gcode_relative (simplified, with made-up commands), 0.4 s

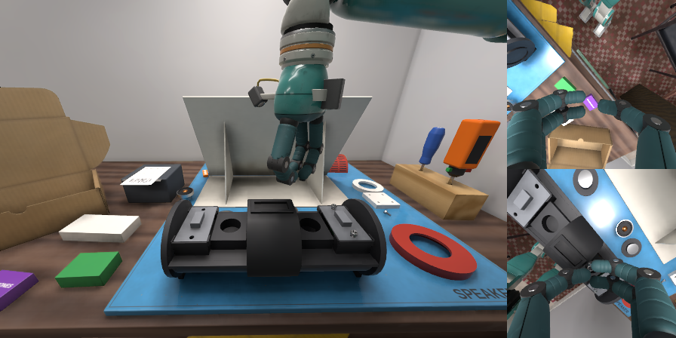R 419 -113 958, -2 0 -100, 69 -73 -1, 0, tips 0 -10 129, 12 8 131, -12 5 129. L 336 252 998, 1 -1 -100, -63 77 -1, 15, tips 0 17 129, 12 -15 131, -12 -15 131. Base. Head -9 23. Camera 200 -15 1073, 91 -15 -39, -16 -99 0

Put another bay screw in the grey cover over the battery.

T1 G91 G1 X17.2 Y67.0 Z0.5 A0.4 B0.0 C33.5 S0.0
T2 G91 G1 X0.0 Y0.0 Z0.0 A0.0 B0.0 C0.0 S15.0
